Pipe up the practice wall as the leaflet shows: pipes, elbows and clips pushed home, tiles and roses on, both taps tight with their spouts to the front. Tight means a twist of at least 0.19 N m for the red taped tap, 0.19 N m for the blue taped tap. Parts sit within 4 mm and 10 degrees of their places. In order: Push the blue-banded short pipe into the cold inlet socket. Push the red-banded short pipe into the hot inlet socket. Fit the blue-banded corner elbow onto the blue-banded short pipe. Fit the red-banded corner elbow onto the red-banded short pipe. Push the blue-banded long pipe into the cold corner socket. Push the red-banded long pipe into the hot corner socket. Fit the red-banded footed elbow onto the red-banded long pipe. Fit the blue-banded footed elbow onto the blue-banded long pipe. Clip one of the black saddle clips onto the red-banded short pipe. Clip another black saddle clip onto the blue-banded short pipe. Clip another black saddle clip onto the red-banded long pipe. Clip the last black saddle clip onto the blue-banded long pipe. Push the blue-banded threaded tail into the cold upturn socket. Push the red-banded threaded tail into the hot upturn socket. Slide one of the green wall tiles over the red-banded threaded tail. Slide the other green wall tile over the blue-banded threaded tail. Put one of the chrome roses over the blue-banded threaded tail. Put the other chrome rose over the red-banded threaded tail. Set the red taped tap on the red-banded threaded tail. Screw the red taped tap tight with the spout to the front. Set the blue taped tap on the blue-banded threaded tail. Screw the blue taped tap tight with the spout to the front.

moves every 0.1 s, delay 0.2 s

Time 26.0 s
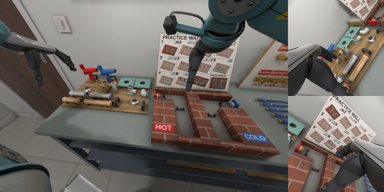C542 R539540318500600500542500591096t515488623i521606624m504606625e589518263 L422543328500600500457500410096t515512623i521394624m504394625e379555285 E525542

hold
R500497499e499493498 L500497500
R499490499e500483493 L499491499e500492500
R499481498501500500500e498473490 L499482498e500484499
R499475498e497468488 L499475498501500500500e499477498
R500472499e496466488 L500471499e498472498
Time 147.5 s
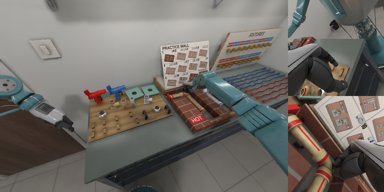C543 R580618386519598508465500594000t511541624i517549625m506544566e594566290 L415596302499600500402499520029t515483624i515423625m506456574e366545245 E500543

hold
R498501498m500501498
hold
R499501499m500500499
R505500500t505513496
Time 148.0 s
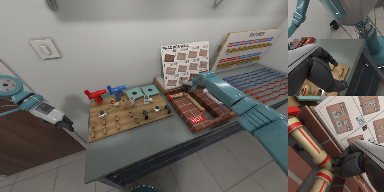C543 R580618386520598508466499594000t512542624i519549625m506545564e594566290 L415597302499600500402499520029t515483624i515423625m506456574e366545245 E500543

R510497501
R510487500
R504476499t504512496i500489495
R500472499t504508497i500494497m500499502
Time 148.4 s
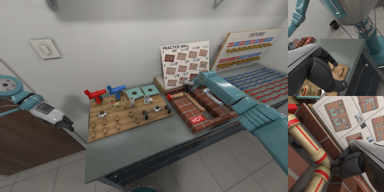C543 R582617387520598507466500594000t512541625i519548625m507545563e594566291 L415597302500600500402500520029t515483624i515423625m506456574e367545245 E500543

R499474500t504500499i499504500m500500506
R500484500t504494500i499509501m500499510
Rt503494500i498509500m500499508
Rm500499505
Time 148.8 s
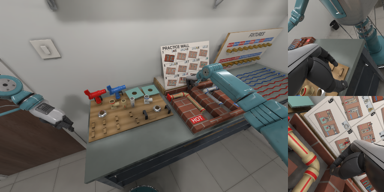C543 R583606386520598508465500594000t513540624i517551625m507544567e597562290 L415596302500600500402500520029t515483624i515423625m506456574e367545245 E500543

hold
Rt500499500
Lt500503501i500495501m500500504
Lt500512502i503486502m499498521
Lt500521500i505481500m499477542
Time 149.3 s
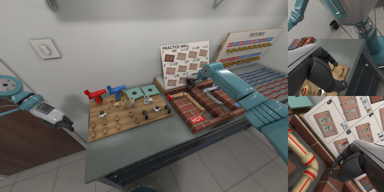C543 R583606386520598507466500594001t515535624i516559625m507543574e597561291 L415596302499600500402499520029t515483624i515423625m506456574e367545245 E500543

Lt501523498i506478498m500445544
Lt501517497i506485497m501447527
Lt500509498m501465508
Lm501483500
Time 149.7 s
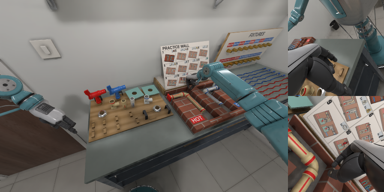C543 R583606386520598507466500594001t515535624i516559625m507543574e597561291 L415596302499600500402499520071t515503625i520402626m505433618e367545245 E500543

hold
L501500502t500498501i500507501m500502499
L508499513t500492501i500512501m500510499
L517497528t500488502i500515501m500511500
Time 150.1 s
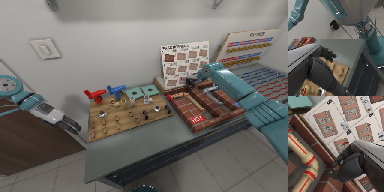C543 R583606386520598507466500594001t515535624i516559625m507543574e597561291 L415596302499600500402499520096t515512623i524394624m506395626e367545245 E500543

L525496541t500487501i500513500m500512500
L530495549i500512500m500512500
L532494553500500500500i500512500m500512500
L533494554500500499500t500496498i500505500m500512500
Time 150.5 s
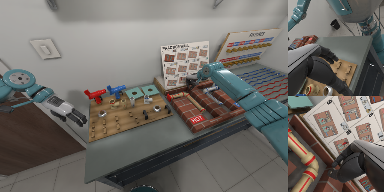C543 R583606386520598507466500594001t515535624i516559625m507543574e597561291 L421595312500600500402500520077t515501626i524411625m506407625e371548256 E500543

L533495554t500492499i500505500m500505500e540500551
L532495553t500490500i500502500m500504500e545495548
L531495552t500498500i500502500m500502500e550493544
L529497547501500500500t500488499i499507499m500508498
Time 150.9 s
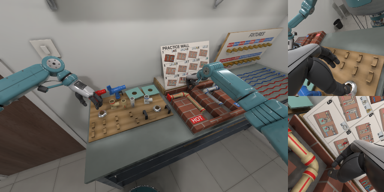C543 R583605386520598507466500594001t515535624i516559625m507543574e597561291 L435593335501600499402501520057t515493624i524421625m506421625e386551279 E500543

L522507536t500496500i500501500m500501500
L514517524t500498500
L505524512t500501500
L501525504i500498500
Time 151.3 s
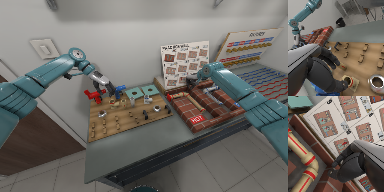C543 R583606386520598507466500594001t515535624i516559625m507543574e597561290 L447593354501600499402501520041t515483624i523426625m506426624e407549295 E500543

L500516501i500499500m500499500
L500506500
L499501500500500500500
L499500500
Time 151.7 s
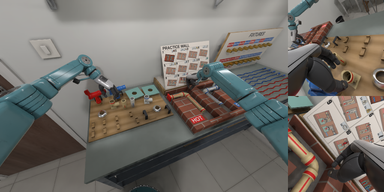C543 R583605386520598507466500594001t515535624i516559625m507543574e597561291 L449602357501600499402501520045t515484624i524423625m506424625e413552297 E500543

hold
hold
hold
L500510499
L500521499501501501500
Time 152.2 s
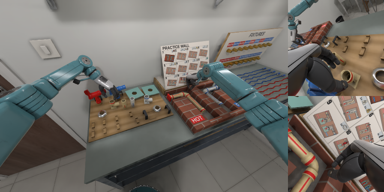C543 R583605386520598507466500594001t515535624i516559625m507543574e597561291 L448602357501600499402501520046t515483624i524423625m506423625e413552297 E500543

L500525500
L500521500500500500500
L501512500
hold
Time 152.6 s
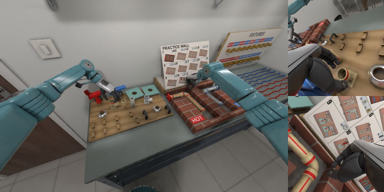C543 R583605386520598507466500594001t515535624i516559625m507543574e597561291 L448609357500600500402500521046t515483624i524423625m506423625e414555297 E500543

hold
Lt500497500i500503500m500503500
Lt500495500i500505500m500505500
Li500505500m500505500
Lt500496500i500505500m500505500
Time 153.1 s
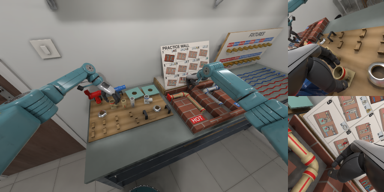C543 R583605386520598507466500594001t515535624i516559625m507543574e597561291 L449612357500600500402500521044t515483624i524424625m506424625e415557297 E500543

Lt500496500i500505500m500505500
Li500505500m500505500
Lt500496500i500505500m500505500
Lt500501500i500501500m500505500
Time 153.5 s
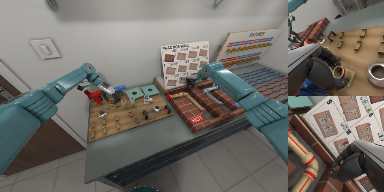C543 R583605386520598507466500594001t515535624i516559625m507543574e597561291 L449612357500600500402500521032t515478624i524431625m506430625e415557297 E500543

Lt500495499i500502499m500502499
Lt501488498i499505499m500504498
Lt501483496i499507498m500505497
Lm500506497
Lt501484496i499509498m500508497
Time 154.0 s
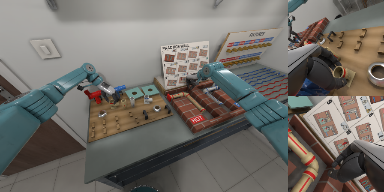C543 R583605386520598507466500594001t515535624i516559625m507543574e597561291 L449612357500600500402500521028t516476624i524433625m506434625e415557297 E500543

hold
hold
R500493500
R500486500
R500489500
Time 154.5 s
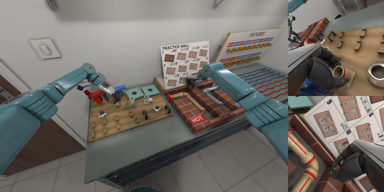C543 R583605386520598507466500594001t515535624i516559625m507543574e597561291 L449612357500600500402500521027t515475624i524434626m507434625e415557297 E500543

R500496500
hold
hold
Ri500501501
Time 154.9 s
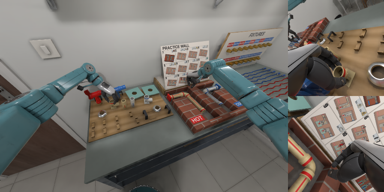C543 R583602386520598507466500594001t515535624i516559625m507543574e598560291 L449612357500600500402500521027t515475624i524434626m507434625e415557297 E500543

Rt500495501i500507502m499500504
Rt499481503i500520503m499505523
Rt500466501i502530501m498528543
Rt500462498i505535498m498552543
Rt501471496i506526496m499553525
Ri506515497m503533506
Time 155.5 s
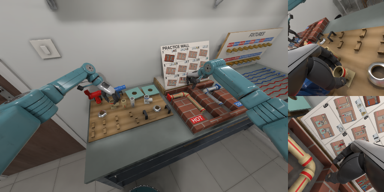C543 R583602386520598507466500594032t515516627i516579628m505549601e598560291 L449612357500600500402500521027t515475624i524434626m507434625e415557297 E500543

Rm503517500
hold
R497500500500501500500t500502501i501496501m501496500 L500498500
R485498497500506501500t500508501i500490501m500488500 L500490500
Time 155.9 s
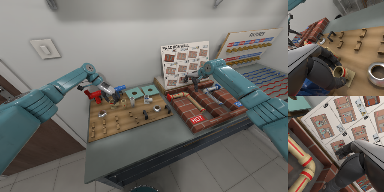C543 R583602386520598507466500594096t515488623i523605625m506603625e598560291 L449612357500600500402500521027t515475624i524434626m507434625e415557297 E500543

R469495493500511503500t500511501i500486501m500488500e497500502 L499481499
R454492489499516504500t500513501i500489500m500488500e491500505 L497475496
R445490487499520504500i500489500m500488500e482501509 L495474492
R440490487499522504500i500489500m500488500e473502513 L489478485e471491488
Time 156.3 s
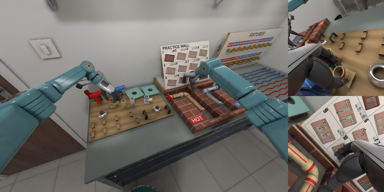C543 R576601385518598506473499596086t515494624i523595626m507595625e597560291 L448608357500600500402500521027t515475624i524434626m507434625e413555297 E500543

R440490487500522505500t499503498i500489500m500490500e467501514 L484484478500500500500
R439493486500522505500t499507499i500496500m500495500e461501514 L483489477
R439496486500522505500t500510500i500496500m500497500e456501513 L487492482
R440504487501522504500t500501500i500499500e451503510 L493496491
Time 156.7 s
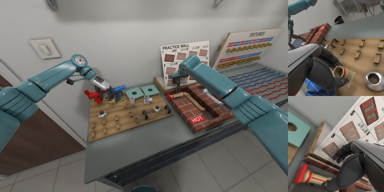C543 R552597379513599500504499600061t515504625i524581626m507580625e587561296 L444599351500600500402500521027t515475624i524434626m507434625e402551292 E500543

R441509487501522504500t500503500i500495499m500496499e448503506
R441511486502521504500i500499500m500499500
R444512486502520504500t500505500e446498500 L501500499
R455510489501516503500t500501500e455492498
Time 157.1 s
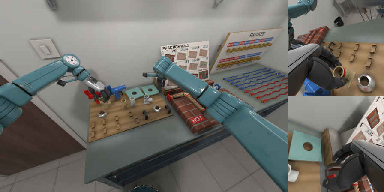C543 R526597373505600498536500593051t515510625i524577625m507577625e566562300 L441596346500600500402500521027t515475624i524434626m507434625e396551288 E500543

R469506493501511502500t500505500i500498500m500498500e469490498 L500500500
R484503496501506502500t500502500i500500499m500501500e484493499
Rt500503500m500501500
Rt500501500i500501500 Lt502484496
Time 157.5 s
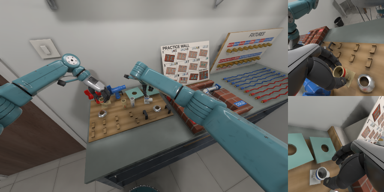C543 R506601369501600500557500582047t515514625i524576626m507576625e547559300 L441596346500600500402500521027t515475624i524434626m507434625e396551288 E500543

hold
R500502500
R500511500500498499500
R501521500e502503500
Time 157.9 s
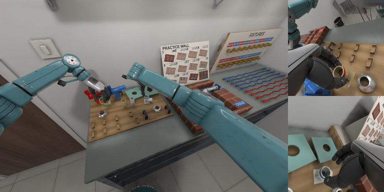C543 R505602368500600500558500581045t515517625i524577625m507577625e546559300 L441596346500600500402500521027t516475624i524434626m507434625e396551288 E500543

R501524500500498500500e503501501
R501520501e501502501
R500512500e499502501
hold
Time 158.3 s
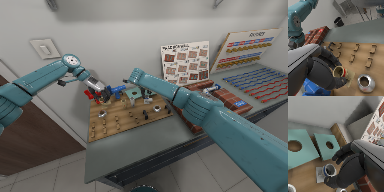C543 R505609368501600500557499582045t515517625i524577625m507577625e547560300 L441596346500600500402500521027t516475624i524434626m507434625e396551288 E500543

R500500500
Rt500503500i500497500m500497500
R500500500t500505500i500495500m500495500
Rt500505500i500495500m500495500
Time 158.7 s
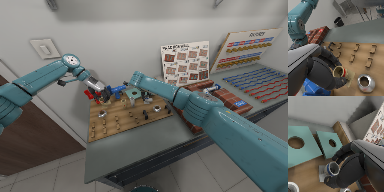C543 R505612368500600500556500583045t515517625i524577625m507577625e547560300 L441596346500600500402500521027t516475624i524434626m507434625e396551288 E500543

Rt500505500i500495500m500495500
Rt500504500i500495500m500495500
Rt500504500i500495500m500495500
Rt500505500i500495500m500495500
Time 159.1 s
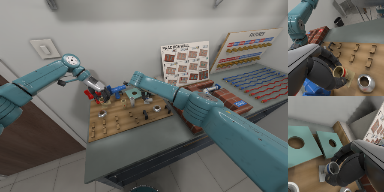C543 R505612368500600500556500583033t515522625i524570625m507570625e547560300 L441596346500600500402500521027t516475624i524434626m507434625e396551288 E500543

Rt500503499i500499499m500499499
Rt500509498i500497499m500497498
Rt501515496i499494498m500494497
Rt501516496i499493499m499492498
Ri499492498 Lt502484496m499507498
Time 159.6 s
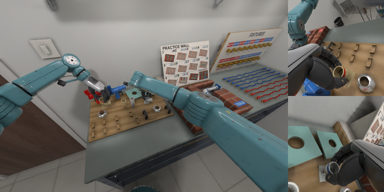C543 R505612368500600500556500583029t515524624i524568625m507568625e547560300 L441596346500600500402500521027t516475624i524434626m507434625e396551288 E500543

hold
Rm500492497
hold
R500498500 L500498500
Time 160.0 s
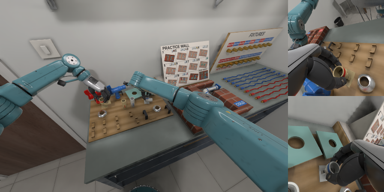C543 R505612368500600500556500583027t515525624i524567625m506567625e547560300 L441596346500600500402500521027t516475624i524434626m506434625e396551288 E500543

R500488500e501490503 L500490500
R501478499e506483505 L500481500
R505477495500495500500e518487506 L500478500
R512483490500489500500e534495506 L500482500
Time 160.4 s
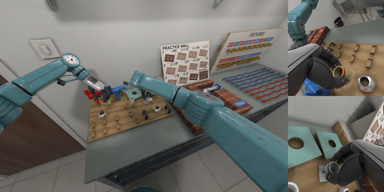C543 R505610368500600500556500583026t515525624i524567625m506567625e547559300 L441595346500600500402500521027t516475624i524434626m506434625e396550288 E500543

R522489483499481500500 L500489500
R530494475499473500500
R535496469499468500500
R538495466499465500500
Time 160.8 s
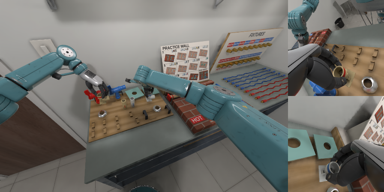C543 R510602364501600500543499590026t515525624i524567625m506567625e561556302 L441587346500600500402500521027t516475624i524434626m506434625e396547289 E500543

R540495465499463500500
R540495464499462500500
R540495464499463500500
R540494465499463501500
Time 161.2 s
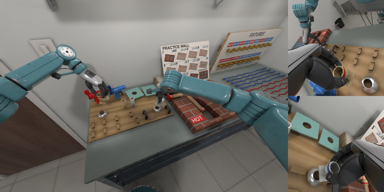C543 R525600350501600501494499600026t515525624i524567625m506567625e593557294 L441587346500600500402500521027t516475624i524434626m506434625e396547289 E500543

R540495465499462501500
R540495466499462500500
R540494466499463500500
R539494467499464501500
